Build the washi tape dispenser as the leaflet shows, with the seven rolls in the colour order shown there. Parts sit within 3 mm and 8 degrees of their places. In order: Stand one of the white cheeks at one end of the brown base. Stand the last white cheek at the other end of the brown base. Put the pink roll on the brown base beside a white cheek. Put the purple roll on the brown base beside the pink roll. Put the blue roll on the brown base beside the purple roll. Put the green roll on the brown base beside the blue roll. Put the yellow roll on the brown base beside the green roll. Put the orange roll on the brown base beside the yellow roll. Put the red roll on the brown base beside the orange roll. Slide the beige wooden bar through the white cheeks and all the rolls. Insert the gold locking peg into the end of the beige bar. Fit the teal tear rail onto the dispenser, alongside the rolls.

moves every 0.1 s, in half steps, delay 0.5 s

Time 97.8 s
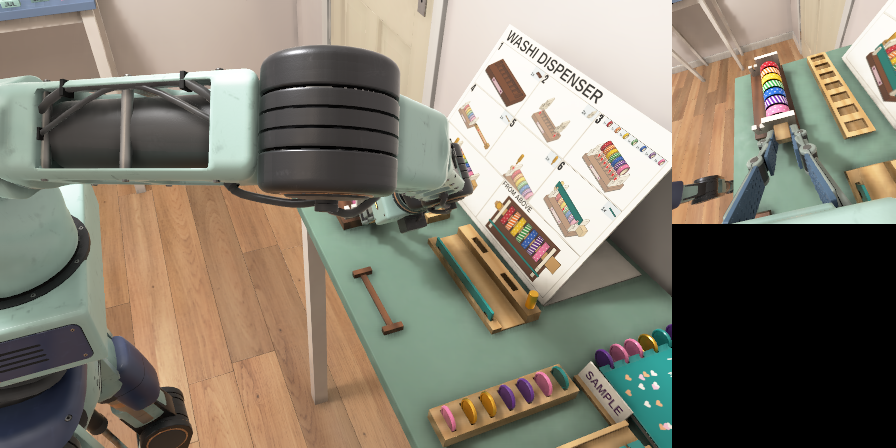C542 R516657428479576561594500533023e497549327

hold
R502482492
R507464483496500499500
R516452471485500496500e483438508
R529454463473500492500e480416534
R548468455468500489500
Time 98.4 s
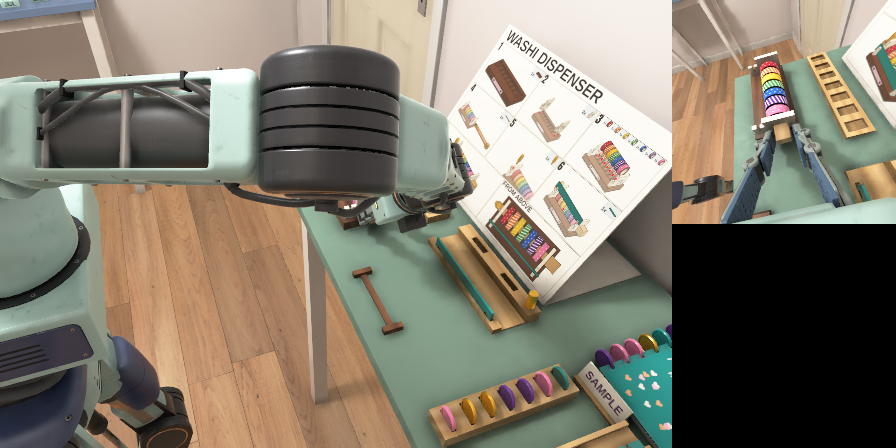C542 R516657428479576561594500533032e497549327

R562484451466500488500
R571492447464500488500
R576492447462500487500
R573492448462500487500e498480564
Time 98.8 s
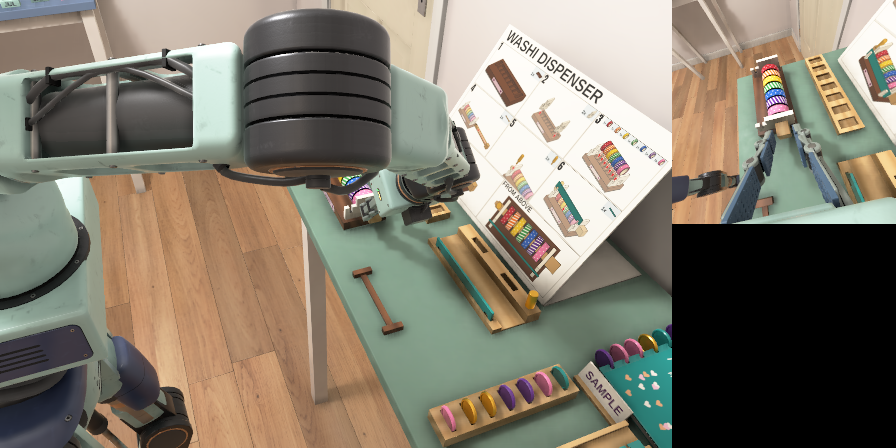C542 R518651425480579557595500533032e495541326

R574494446462500487500
R574498444462500487500
R574500444462500487500
R574504446465500486500
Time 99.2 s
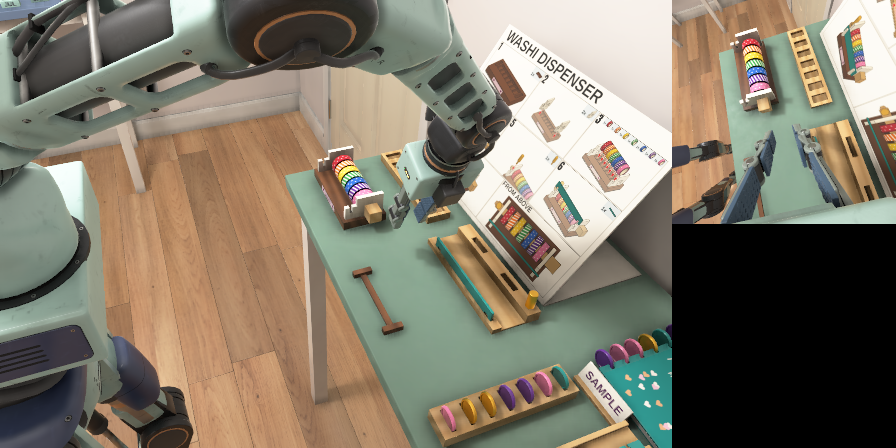C542 R533645412489594532595500533032e492525343

R574508446465500486500
R571510447464500488500e511540555
R566512452466500488500e512546547
R553510461472500490500e510542538
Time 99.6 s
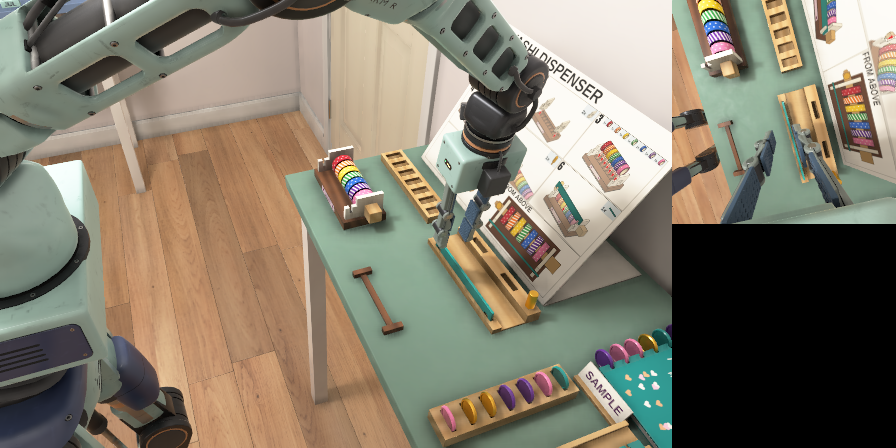C542 R547644402496600509595501532032e492524352

R535508473479498492500
R519506485489498495500
hold
R501500498
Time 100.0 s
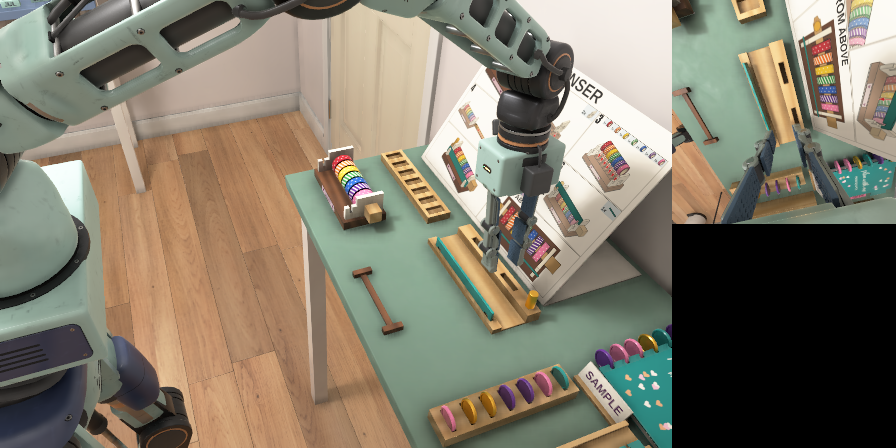C542 R563645390505598483595501532032e494531364

hold
R500502500
R500514500
R498526499
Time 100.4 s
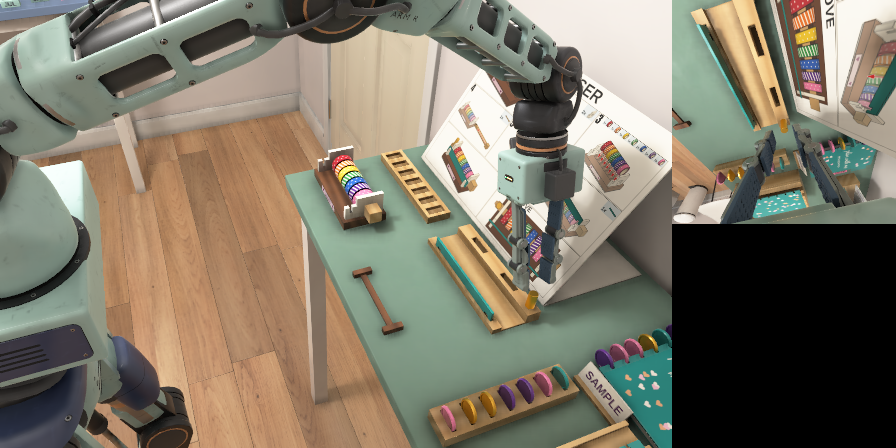C542 R571646384510594468595501532032e496538371

R498530501
R498526501
R500522500
R500518500
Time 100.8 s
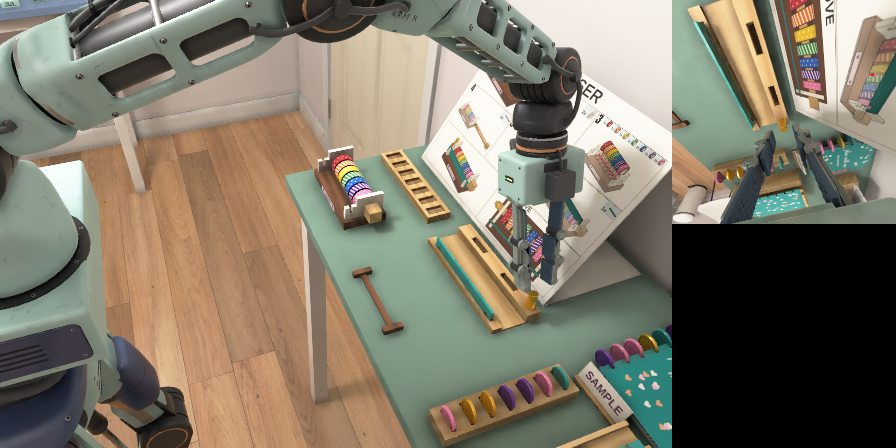C542 R571646384511594468595500533032e496538371

R500512500
hold
hold
R500500500500498500468
